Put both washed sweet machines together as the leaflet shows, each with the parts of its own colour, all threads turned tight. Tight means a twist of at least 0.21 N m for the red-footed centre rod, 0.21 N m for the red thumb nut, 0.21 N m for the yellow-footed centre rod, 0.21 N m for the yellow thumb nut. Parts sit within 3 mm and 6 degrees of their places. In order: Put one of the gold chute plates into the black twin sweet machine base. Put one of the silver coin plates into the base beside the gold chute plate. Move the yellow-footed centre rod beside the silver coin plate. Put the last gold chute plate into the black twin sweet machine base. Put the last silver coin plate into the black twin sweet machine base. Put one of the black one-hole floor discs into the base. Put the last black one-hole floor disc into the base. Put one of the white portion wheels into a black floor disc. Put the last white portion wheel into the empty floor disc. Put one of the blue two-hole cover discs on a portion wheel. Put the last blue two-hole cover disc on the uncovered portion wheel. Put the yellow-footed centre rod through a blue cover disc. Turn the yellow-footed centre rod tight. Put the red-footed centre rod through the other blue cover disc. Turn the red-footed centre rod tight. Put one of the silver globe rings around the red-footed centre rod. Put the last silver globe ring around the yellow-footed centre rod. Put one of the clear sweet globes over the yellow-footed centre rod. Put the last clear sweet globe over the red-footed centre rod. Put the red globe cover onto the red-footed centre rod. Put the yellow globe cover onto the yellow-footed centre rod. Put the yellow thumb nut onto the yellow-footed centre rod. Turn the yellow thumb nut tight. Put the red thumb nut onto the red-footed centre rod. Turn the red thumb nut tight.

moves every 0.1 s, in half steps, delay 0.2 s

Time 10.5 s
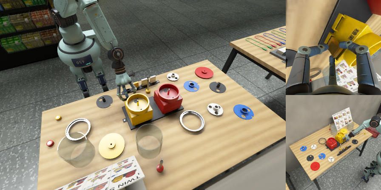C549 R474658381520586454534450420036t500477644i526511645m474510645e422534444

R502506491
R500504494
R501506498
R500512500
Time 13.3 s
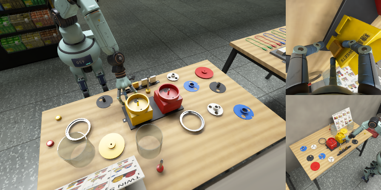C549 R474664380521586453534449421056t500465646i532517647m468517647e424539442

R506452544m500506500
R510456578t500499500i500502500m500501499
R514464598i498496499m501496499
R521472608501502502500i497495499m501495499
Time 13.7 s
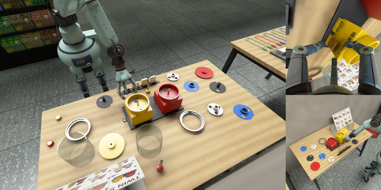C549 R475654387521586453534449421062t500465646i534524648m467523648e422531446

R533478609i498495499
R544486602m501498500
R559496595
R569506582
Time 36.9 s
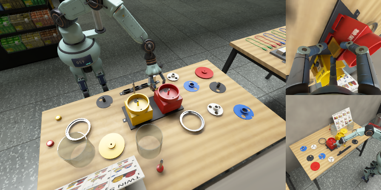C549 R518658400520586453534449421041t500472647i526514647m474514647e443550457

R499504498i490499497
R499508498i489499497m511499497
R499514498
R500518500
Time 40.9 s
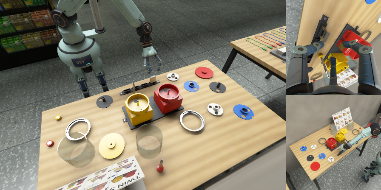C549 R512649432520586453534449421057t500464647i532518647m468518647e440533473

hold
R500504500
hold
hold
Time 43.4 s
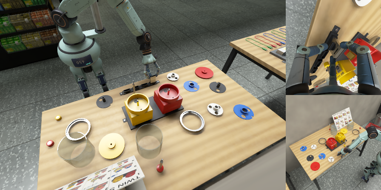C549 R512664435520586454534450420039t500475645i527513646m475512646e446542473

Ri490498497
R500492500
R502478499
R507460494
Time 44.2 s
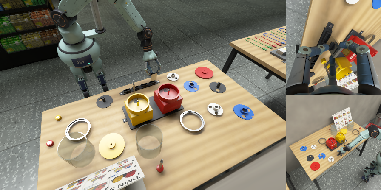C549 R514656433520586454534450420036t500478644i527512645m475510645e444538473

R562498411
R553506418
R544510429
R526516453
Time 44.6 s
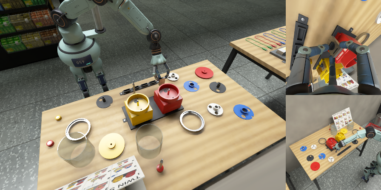C549 R527653415519587454534451420035t500478644i527512645m475510645e446547467

R512518478m510499497
R504512493
R501504498i491498497
hold
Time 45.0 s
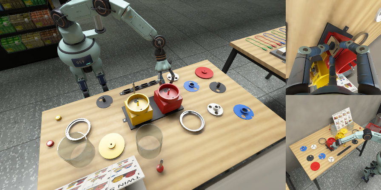C549 R532656406519587454534450420035t500478644i527512645m475510645e449559462

R500500500
hold
Ri490499498
hold
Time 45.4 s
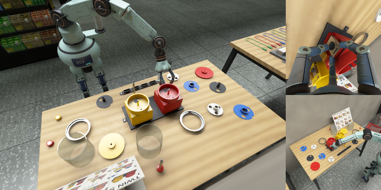C549 R532657406520587454534450420035t500478644i527511645m475510645e449559462

hold
R500502494t500494503i498503501m500504501
R501506487500498500500i497503501m500505502
R501506487i496503501
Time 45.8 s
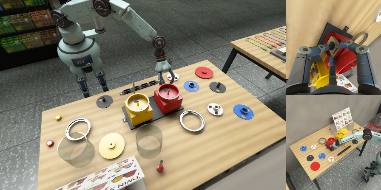C549 R532656406520587454534450420036t500478644i527511646m475510645e449559462

R500504494i495503500m503504500
R500508494498500499500m503505500
R500514494i495504500
R501520496500500500500i494505500m504506501
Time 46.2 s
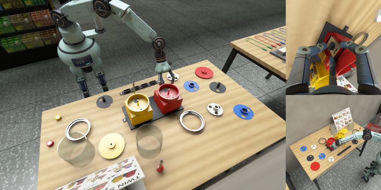C549 R532657405521586454535450421041t500473647i527512647m474512647e449561461

R501522496
R500522494i494505499m505507500
R500518494i494505499
R500512494i494506499
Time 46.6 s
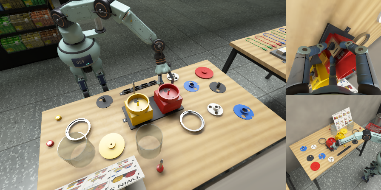C549 R532660405521586454535449421041t500473647i526512647m473512647e450562461

Rm506507499
Ri493506499m506508499
Rm507508499
R502504493i493506499
hold
Rt500494500i498509499m503511500
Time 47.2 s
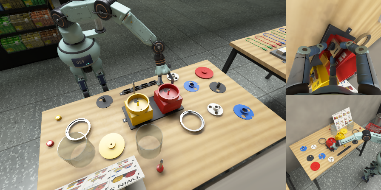C549 R532663405521586454535449421041t500473647i526513647m474513647e450564461

R500504494t500493500i499510499m502512500
R501506496i499510499m501513500
Rt500496500i501511500m498513500
Ri502511500m497513500
Ri503510501
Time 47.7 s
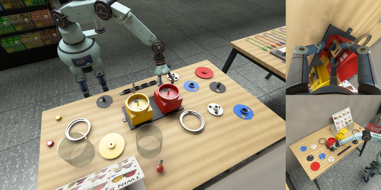C549 R532663405521586453534449421047t500466647i526516646m474515646e450564461

Ri504510501m496513501
Ri505510502m495513502
Ri506510502m494513502
Ri507510502m493513502
Ri508510502
R502498491i508510502m492513502
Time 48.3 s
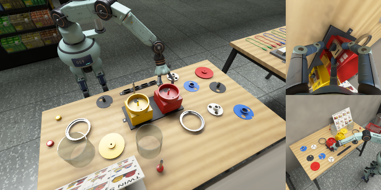C549 R532663406521586454534449421051t500464647i527517645m473517645e450564461

R501488489i508510502m491513502
R502476491i508510502m490513502
R496462495502500501500m491514502
R487450504509500504500m492514502
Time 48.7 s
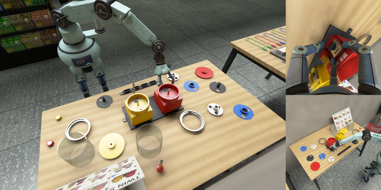C549 R532662406520586454535450421054t500464647i531518646m471517646e450563461

R463454523521500508500m494513501
R439462542534502515500t500506500i496499500m501502500
R423478558543504519500i502497499m508489499
R419490565547504520500t500510500i502496499m508488499
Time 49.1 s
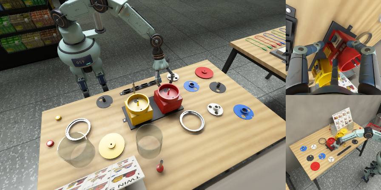C549 R526653409516592463536460416070t500464647i537527648m464529648e447554461

R431504557542502517500t500506500i503498499m510489499
R446512545534502515500t500506500m510492500
R466520526522502510500t500503499i495496499m503497499
R485522513510500505500t500506497i489493498m506496497
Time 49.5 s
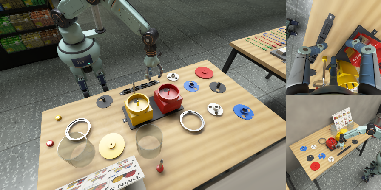C549 R510652422504600492538491408052t500474647i538523647m473516647e441544459

R495514504505500503500t500501500i492495500m503498500
R498504501i490494501
Ri491495501
Ri496498500m501500500
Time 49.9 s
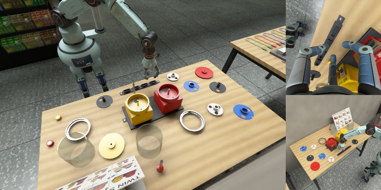C549 R507656425500600499537499407038t500479645i530518646m479512645e441546457

Rt500504499i497498499m506497498
Rt500501499m502499499 B501502500
Rt500499500i496498500m499501500 B502505500
B504508500
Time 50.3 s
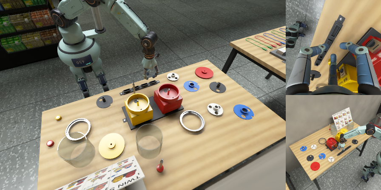C549 R507656425500600500537500407030t500479646i524514646m482510646e441546457

Rm498501501 B506511500
B508514500
B510517500
B511520500
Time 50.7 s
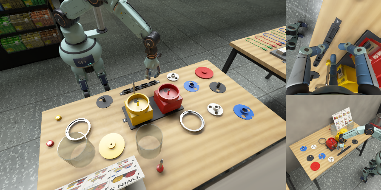C549 R511656425500600500537500407031t500477646i520512646m480512647e444546457

B513523500
B514525500
B515527500
B517529500
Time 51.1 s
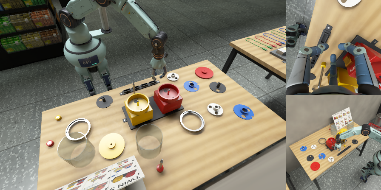C549 R520656424500600500537500407030t500477646i520512646m480512647e454546456

B518532500
B519534501
B519535501
B520536500
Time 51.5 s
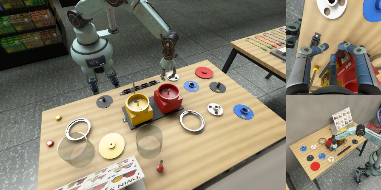C549 R537656422500600500537500407030t500477646i520512646m480512647e469546454

B521538500
B522539500
B522538500
B522538500
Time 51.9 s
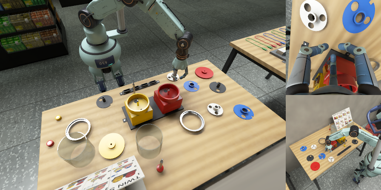C549 R555656420500600500537500407030t500477646i520512646m480512647e487546452

B521539500
B521539500
B521538500
B521537501
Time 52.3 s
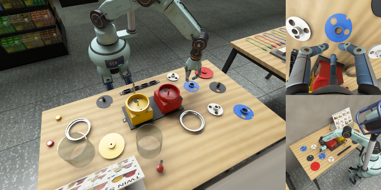C549 R572655418500600500537500407030t500477646i520512646m480512647e507546450

B520536501
B520535500
B519534500
B518532500
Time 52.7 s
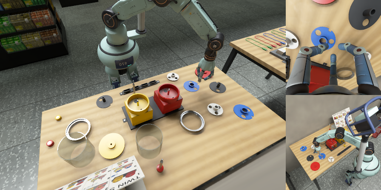C549 R591656417500600500538500407030t500477646i520512646m480512647e525546448

B517530500
B515528500
B514526500
B513523500
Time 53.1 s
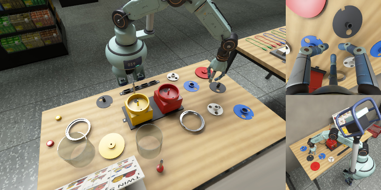C549 R608656415500600500538500407030t500477646i520512646m480512647e541546447

B511520500
B509517500
B508514500
B507511500
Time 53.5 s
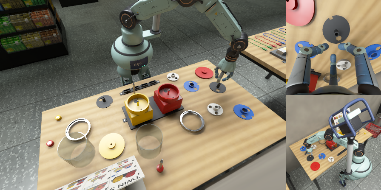C549 R620656414500600500538500407030t500477646i520512646m480512647e553546445

B505508500
B502505500
hold
hold
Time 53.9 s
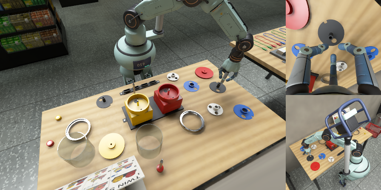C549 R626656413500600500538500407030t500477646i520512646m480512647e559546445

hold
hold
hold
hold
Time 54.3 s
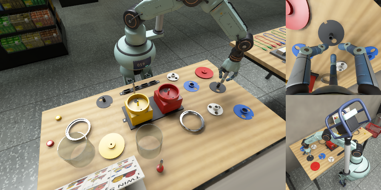C549 R625656413500600500538500407030t500477646i520512646m480512647e559546445

hold
R499492504500494500500
R501488510500488500500
R504504520500478500500
R505526524500470500500
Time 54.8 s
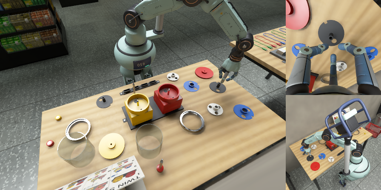C549 R625656413500600500538500408030t500477646i520512646m480512647e559545445

R503532518500478500500
R502526508
R501516502
R500506500500500500500
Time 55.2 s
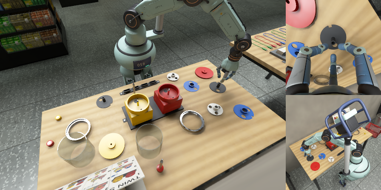C549 R626659418500600500554500416030t500477646i520512646m480512647e561546447

hold
hold
hold
R498510499
R498522499
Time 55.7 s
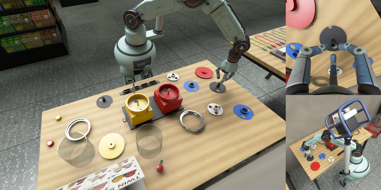C549 R626661418500600500555500416030t500477646i520512646m480512647e561548447

R498536501
R500542500
R500536500
R500524500
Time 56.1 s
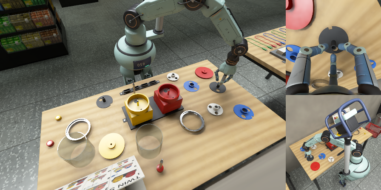C549 R626666418500600500555500416030t500477646i520512646m480512647e562550446

R500512500
R500504500
hold
Rt500511500i490494500m511494500
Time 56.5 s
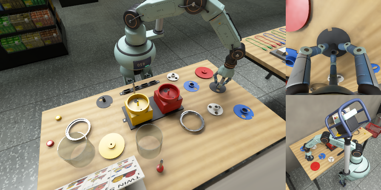C549 R626671418500600500555500416030t500477646i520512646m480512647e564554445

hold
Ri493495500m508496499
Rt500504498i494497497m506496496
Rt500509495i487493492m513492492
Rt500515491i481489487m519489487
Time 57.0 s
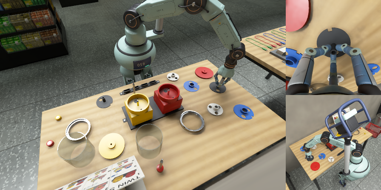C549 R626671418500600500555500416014t500485647i514508647m487508648e564554445

Ri481489487m519490487
Rm519491488
hold
Ri482488488
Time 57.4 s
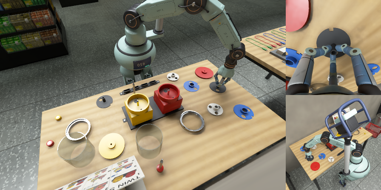C549 R626671418500600500555500416011t500487646i512508646m488506646e564554445

hold
R500494500
R498484499
R486470496500508500500
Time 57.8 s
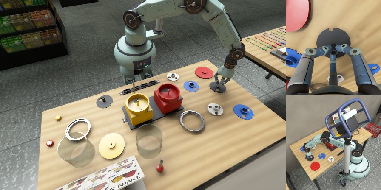C549 R626671418500600500555500416011t500487646i512507646m488506646e564554445

R471456492500522500500m519492489
R452446485500538500500
R433442476501552502500
R418442469501562502500
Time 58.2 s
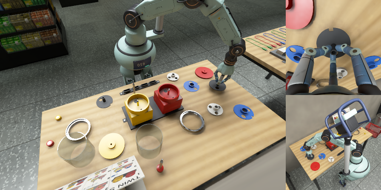C549 R622663417501600500545499411011t500487646i512507646m489506646e561548445

R412444469500566500500
R410446468501570502500
R407448464501572502500
R407452464501570502500
